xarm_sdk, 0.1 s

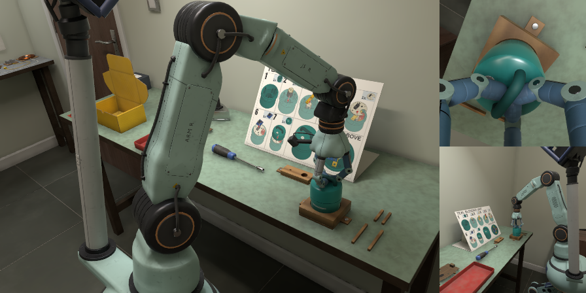R 368 -147 99, -7 -2 -100, 100 2 -7, 3, tips 0 -15 132, 6 3 131, -6 3 131. Base. Camera -364 -526 687, 60 63 -50, 68 -73 -10
arm.set_servo_cartesian([367.6, -147.1, 98.7, -176.0, 1.0, 91.3])
arm.set_gripper_position(17)
arm.move_thumb(0.0, -15.1, 131.7)
arm.move_index(5.9, 3.1, 130.6)
arm.move_middle(-5.6, 3.2, 130.9)
base.move(0.0, 0.0, 0.0)

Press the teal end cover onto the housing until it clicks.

arm.set_servo_cartesian([367.5, -147.1, 88.7, -175.8, 0.9, 91.3])
arm.set_gripper_position(0)
arm.move_thumb(0.0, -10.1, 129.0)
arm.move_index(-0.9, -0.3, 126.2)
arm.move_middle(1.3, -0.5, 126.5)
base.move(-0.1, 0.0, 0.0)
